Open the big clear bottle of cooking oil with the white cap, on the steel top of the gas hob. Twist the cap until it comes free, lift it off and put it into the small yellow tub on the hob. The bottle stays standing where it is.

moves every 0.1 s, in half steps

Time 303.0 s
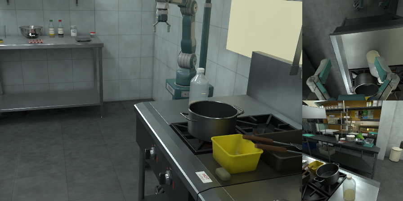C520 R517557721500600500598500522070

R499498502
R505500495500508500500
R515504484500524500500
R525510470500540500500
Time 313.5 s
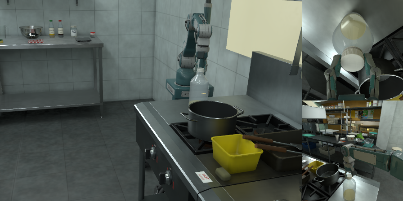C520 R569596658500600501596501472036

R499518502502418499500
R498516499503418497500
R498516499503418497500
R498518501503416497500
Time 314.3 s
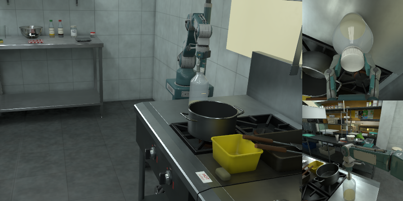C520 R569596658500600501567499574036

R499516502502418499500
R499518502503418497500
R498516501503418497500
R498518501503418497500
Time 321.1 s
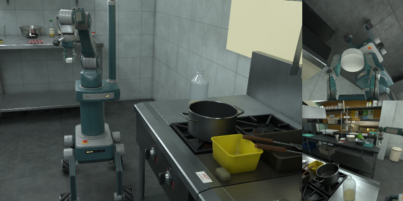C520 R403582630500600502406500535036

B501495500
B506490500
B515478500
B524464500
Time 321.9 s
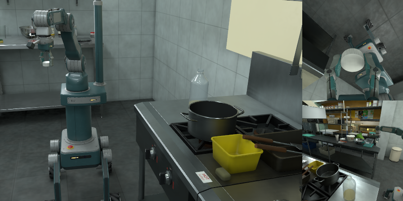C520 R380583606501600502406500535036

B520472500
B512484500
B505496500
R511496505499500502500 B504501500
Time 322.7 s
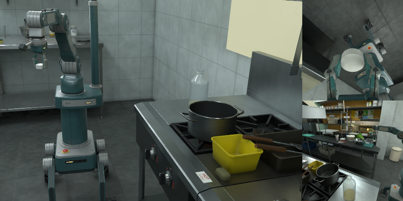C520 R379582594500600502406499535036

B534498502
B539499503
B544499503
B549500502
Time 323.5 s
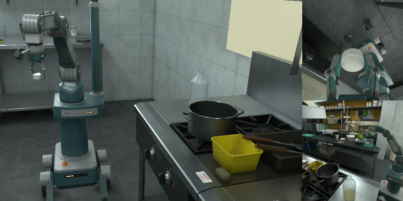C520 R389582555500600502406499533036

B567499504
B570499504
B571498504
B573498504
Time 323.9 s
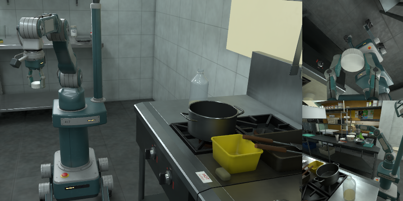C520 R399582522500600502405499532036

B573499504
B574499504
B574499504
B573499504
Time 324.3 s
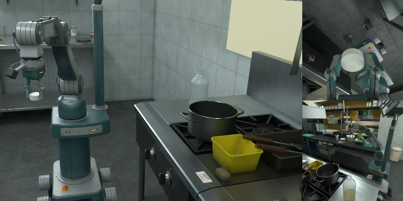C520 R409582491500600502405499531036

B572499504
B571499504
B569499504
B567499504
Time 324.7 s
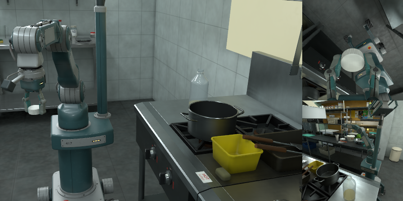C520 R418582461500600502405499530036

B563499504
B560499503
B556499503
B552499503
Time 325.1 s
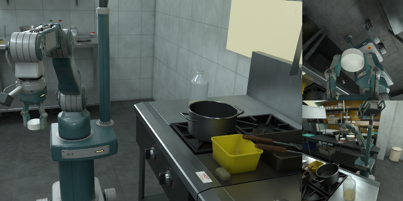C520 R427582437500600502404499529036

B548499503
B543499502
B538499502
B532499502
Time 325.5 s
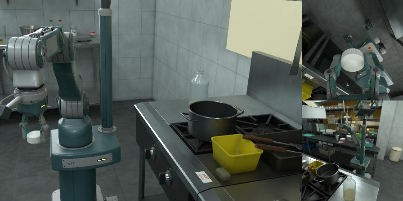C520 R432582420500600502404499528036

B527499501
B521500501
B515500501
B509500501
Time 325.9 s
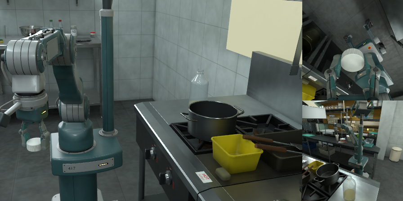C520 R435582412500600502404499528036

hold
hold
hold
hold
R501498504
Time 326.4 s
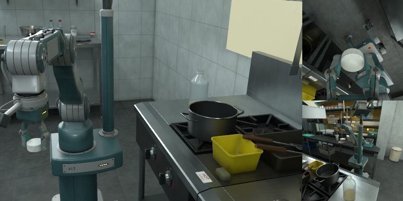C520 R435582411500600502404499528036

R511500512500498500500
R526504520498496499500
R539508530498496499500
R549510539498496499500
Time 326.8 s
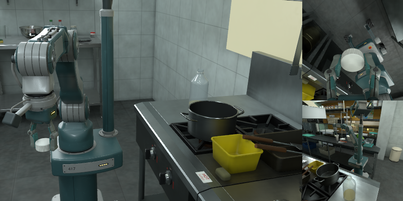C520 R440584415500600501403500526036

R563512547498494499500
R572516552496492499500
R582520561496490499500
R591520568496490499500
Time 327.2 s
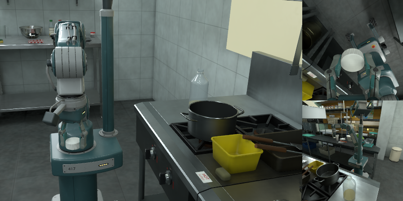C520 R456588426500600499402500520036

R596522571496490501500
R599524574496488499500
R599524574498488499500
R598522572498488499500
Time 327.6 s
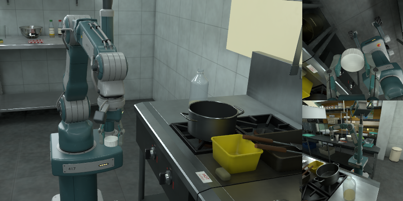C520 R478594442500600496401500512036

R600524572496488499500
R600522572496490499500
R600522572496490499500
R598524572496488499500
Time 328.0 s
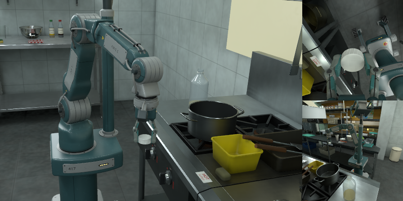C520 R500600457500600493400500504036

R597524574496488499500
R599524574497488497500
R600524572497488497500
R600524572496488499500
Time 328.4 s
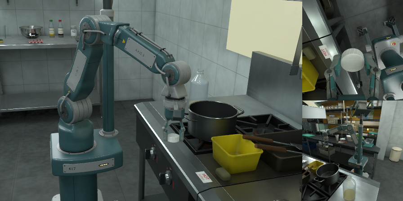C520 R522606473501600490400501494036

R600522572496490499500
R600524572496490499500
R600524572496488499500
R600524572496488499500
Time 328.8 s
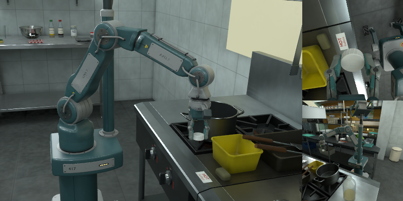C520 R545612489502599487401500486036

R595522569499490498500
R591520566499490498500
R583518559496490499500
R574518554496490499500
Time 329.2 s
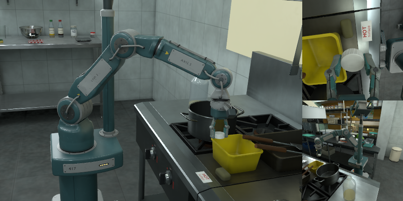C520 R565617503503599485402500478036

R565514548498492499500
R558512544498494499500
R548510537499494498500
R539508532499496498500
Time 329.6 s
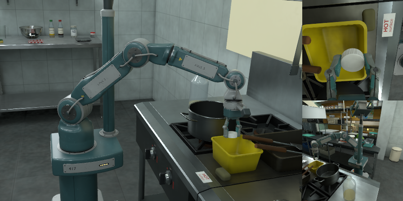C520 R578620512504599484404500473036

R531504523498496499500
R524504519
R511500512
hold
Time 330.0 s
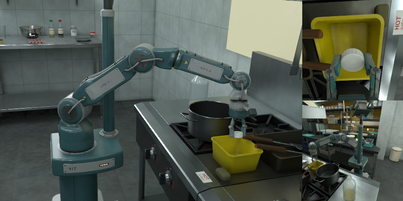C520 R584622516504598483404499472036

hold
hold
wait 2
R498496499
R496496499
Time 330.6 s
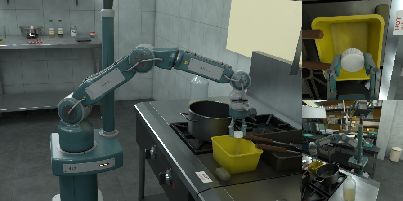C520 R584622516505598483404500472036

hold
hold
hold
R497516503
R496540505
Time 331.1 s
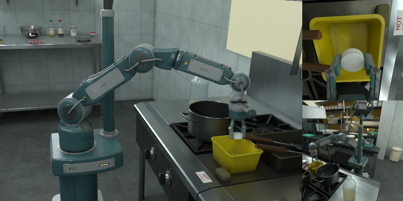C520 R583625516504598483404500472036

R498562506501498498500
R499572504
R497574503
R498568501
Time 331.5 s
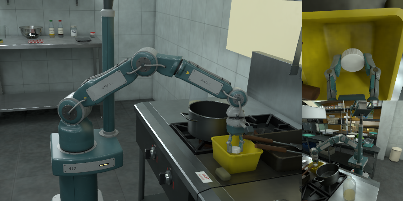C520 R583638517505599484404500471036

R498558501
R498546501
R498534501
R498524501
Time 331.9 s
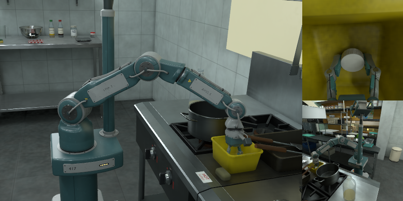C520 R583651517505598484404500471036

hold
R498500501
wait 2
R498498501500500500510
hold
